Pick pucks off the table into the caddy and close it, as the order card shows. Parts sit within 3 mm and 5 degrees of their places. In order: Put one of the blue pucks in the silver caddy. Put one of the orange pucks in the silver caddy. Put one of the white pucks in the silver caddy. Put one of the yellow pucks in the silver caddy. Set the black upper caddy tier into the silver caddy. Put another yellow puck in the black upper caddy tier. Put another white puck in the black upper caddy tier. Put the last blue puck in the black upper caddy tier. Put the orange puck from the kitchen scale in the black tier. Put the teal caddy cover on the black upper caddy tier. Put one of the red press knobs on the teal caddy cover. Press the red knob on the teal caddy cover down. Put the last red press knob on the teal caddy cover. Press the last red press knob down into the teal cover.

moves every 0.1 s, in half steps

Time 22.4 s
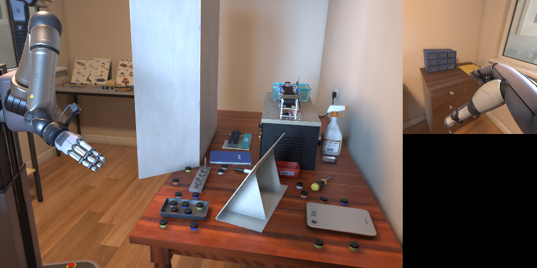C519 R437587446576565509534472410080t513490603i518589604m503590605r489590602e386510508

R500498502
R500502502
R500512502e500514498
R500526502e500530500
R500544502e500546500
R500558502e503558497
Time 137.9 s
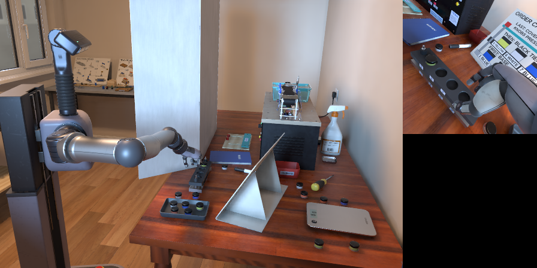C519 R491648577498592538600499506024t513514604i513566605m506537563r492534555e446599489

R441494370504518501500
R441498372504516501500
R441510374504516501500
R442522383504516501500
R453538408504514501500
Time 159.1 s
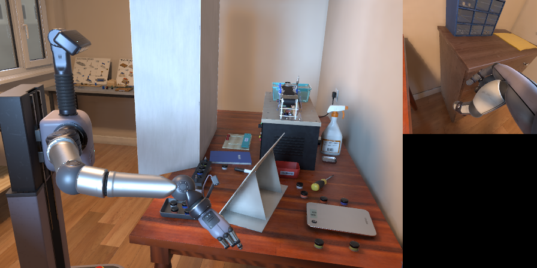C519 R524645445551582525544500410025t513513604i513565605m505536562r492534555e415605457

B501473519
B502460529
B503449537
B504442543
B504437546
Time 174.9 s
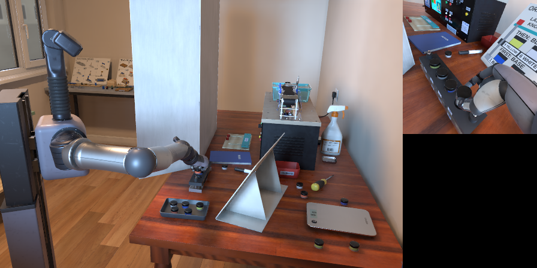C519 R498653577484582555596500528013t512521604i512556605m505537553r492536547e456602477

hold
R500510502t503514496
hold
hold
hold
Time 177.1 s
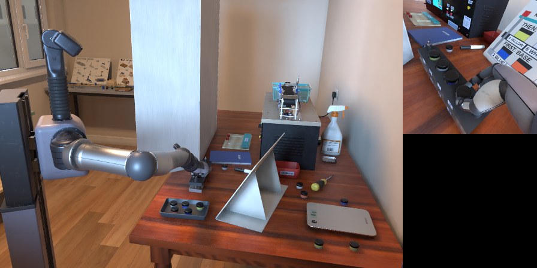C519 R498659576483582555596500529013t513521604i512556605m505537553r492536547e456605477

hold
R500498502
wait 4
Rt500507499i501493499
R498500501t501500500i500499500
Rt500499500i500501500
R498500501t500498500i500503500
Rt500497500i500504500
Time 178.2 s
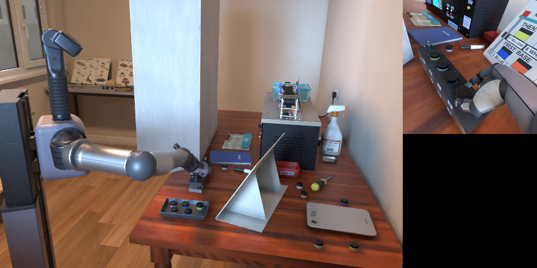C519 R498659576483582555596500529016t513518604i512557605m505537553r492536547e456605477

Rt500493500i500508500m500499502r500499502
Rt500493500i500509500m500500505r500498505
Rt500496500i500508500m500499507r500498506
Ri500506499m500500505r500499505
Rm500500504r500499503
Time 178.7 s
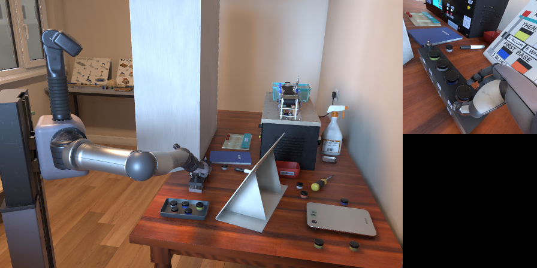C519 R498659576483582555596500529027t513512604i513568605m505536559r492534553e456605477

R499488496500502500500i501500500m500500503r500500502
R498466485500506500500i500497500
R496448458498514500500t500501500r500500501
R493442420498524500500i500498500
R489448388496532499500
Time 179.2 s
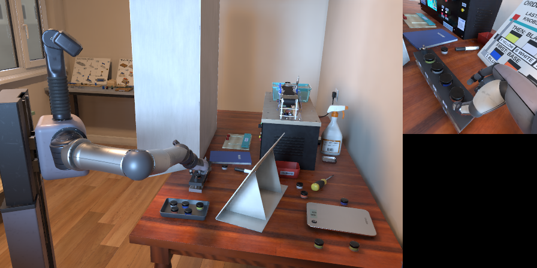C519 R498653571486582555597500523026t513512604i513566605m505536562r492534555e454602472

R488456367496536499500
R486464356496538501500
R487470353496538501500
R487474353496540501500
R488476351496540501500
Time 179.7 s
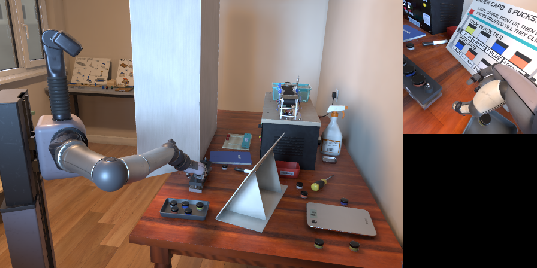C519 R496646544500584555600500498026t513513604i513566605m505536562r492534555e438602453

R488478351496540501500
R488478351496538501500
R488478351496538501500
R487478353496538501500
R487478353496540501500e397530466
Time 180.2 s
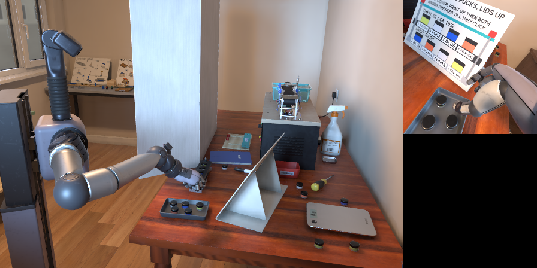C519 R495642515514585551596500473026t513513604i513566605m505536562r492534555e417608441

R487478353495540503500
R489478359493538502500
R490480374494534501500
R493486403496526501500
R494490441
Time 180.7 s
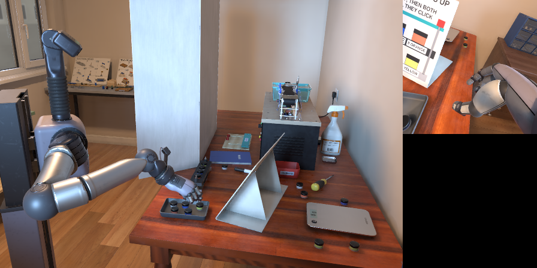C519 R493638489525586544587500451026t513513604i513566605m505536562r492534555e401613437

hold
hold
hold
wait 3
R501498502
R503498503
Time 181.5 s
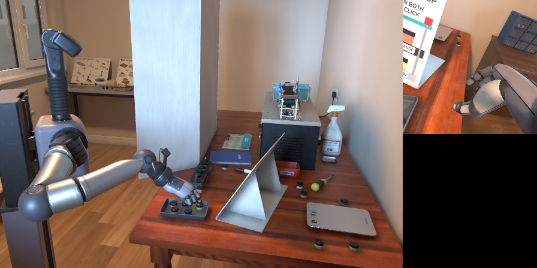C519 R493638485526587543585500448026t513513604i513566605m505536562r492534555e399613437

hold
hold
hold
hold
B500502498
B500507494
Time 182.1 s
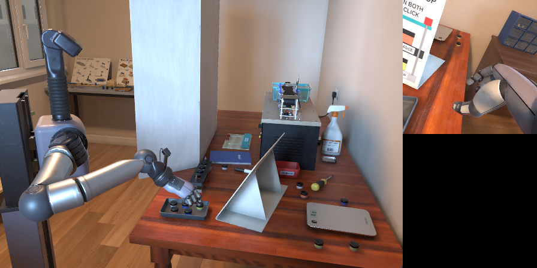C519 R493638485526587543585500447026t513513604i513566605m505536562r492534555e399613437

B500516487
B500525479
B499533471
B500540465
B500547459
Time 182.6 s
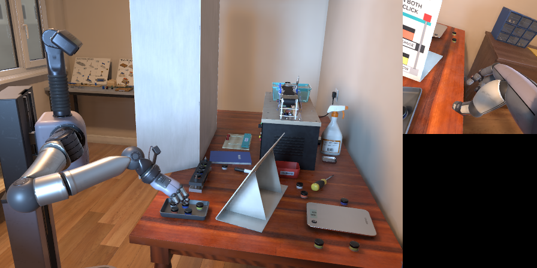C519 R482638488530587540580500440026t513513604i513566605m505536562r492534555e386613447

B501554454
B501559449
B501564444
B501568441
B502571438
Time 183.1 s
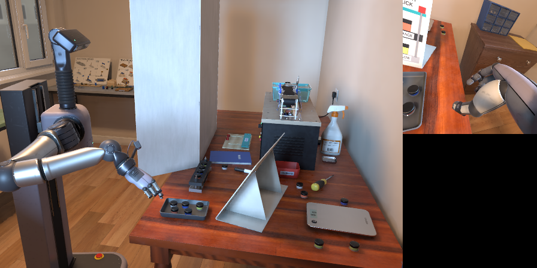C519 R461638497537587533566500425026t513513604i513566605m505536562r492534555e361613475

B502573437
B502574436
B502574436
B502572436
B502570439
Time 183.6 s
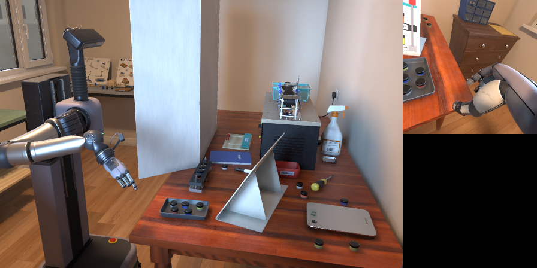C519 R440637513544587523547500412026t513513604i513566605m505536562r492534555e337613515

B502567442
B501563445
B501558449
B500552454
B500546460
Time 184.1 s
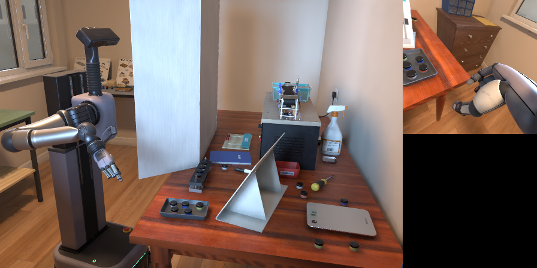C519 R426638529548587515530500405026t513513604i513566605m505536562r492534555e324613551

B500539467
B500531473
B500522480
B500514487
B500506495
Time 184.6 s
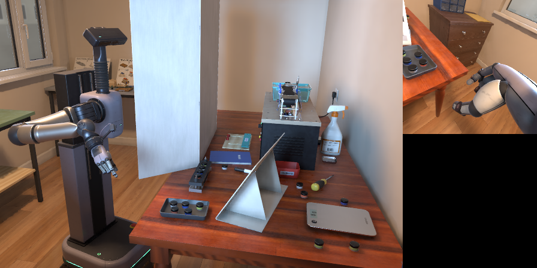C519 R421638536549587511522500403026t513513604i513566605m505536562r492534555e321613569

B498503498
B496505498
B494509496
B491514494
B488518492
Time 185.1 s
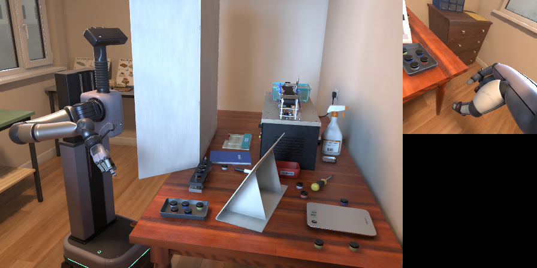C519 R419638540549587511521500402026t513513604i513566605m505536562r492534555e320613574

B486522490
B484525488
B482529487
B479533485
B477536483
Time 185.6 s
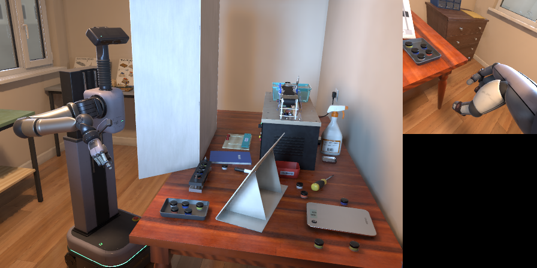C519 R411638555549587508516500401026t513513604i513566605m505536562r492534555e314613593

B474540482
B473543481
B471546479
B469548477
B467551476
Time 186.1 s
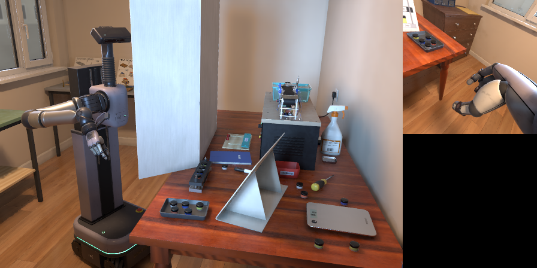C519 R400638581550587504509500400026t513513604i513566605m505536562r492534555e307613624

B466554475
B465557474
B464559473
B462561472
B461562472
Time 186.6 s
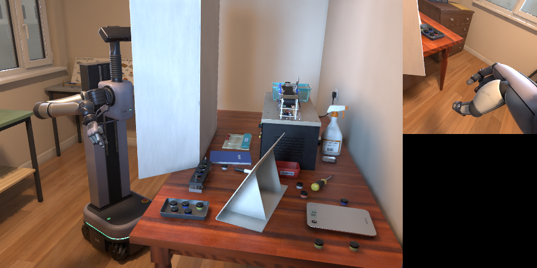C519 R390638614550587500499500400026t513513604i513566605m505536562r492534555e301613665

B460563471
B460564471
B460565470
B459566470
B459567469
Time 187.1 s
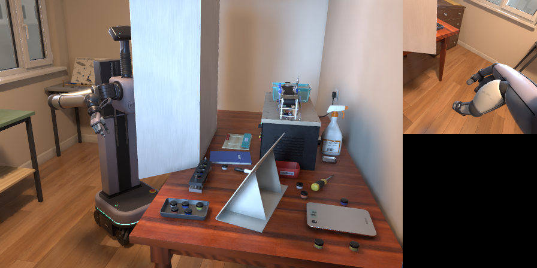C519 R381638652550587494488500401026t513513604i513566605m505536562r492534555e299613712

B459567469
B459566470
B459566470
R502500500 B459565470
B460565470
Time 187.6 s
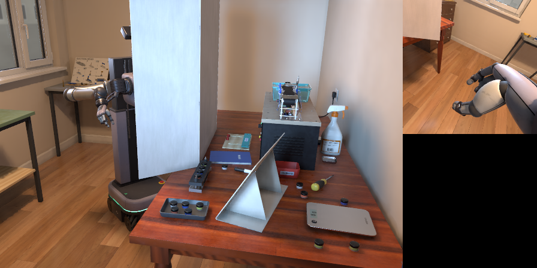C519 R377638691549587489477500403026t513513604i513566605m505536562r492534555e302613761

B460563471
B461562472
B462560473
B464558473
B465556474
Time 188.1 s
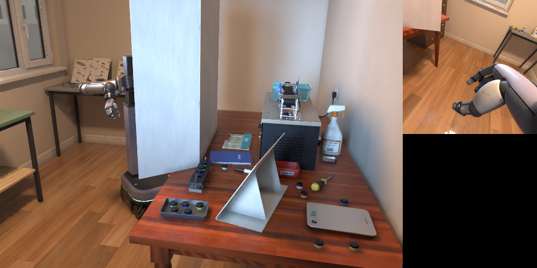C519 R378638728547587484467500405026t513513604i513566605m505536562r492534555e309613805

B466554475
B468552477
B470549478
B471545479
B473542480
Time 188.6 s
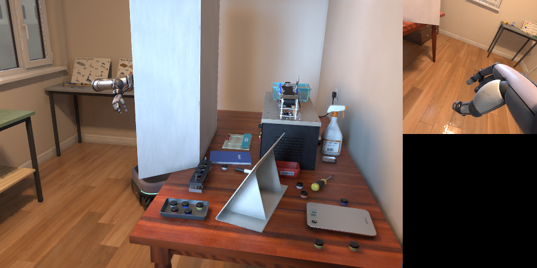C519 R381638757546587480460500408026t513513604i513566605m505536562r492534555e319613841

B475539482
B477536483
B479532485
B482529487
B484525489
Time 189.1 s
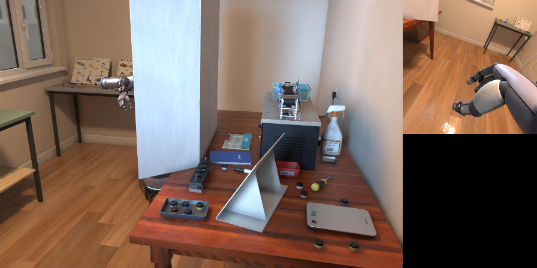C519 R384638777545587477455500411026t513513604i513566605m505536562r492534555e328613865

B486521490
B489517492
B492513494
B494509496
B496505498
